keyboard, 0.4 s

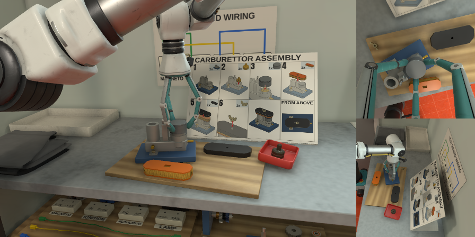R -16 267 771, 0 100 0, 46 0 -89, 43, tips 0 -27 199, 24 14 199, -24 15 199. Base. Camera 370, -2 31 95, 100 6 0

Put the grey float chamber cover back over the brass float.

> s3 x15
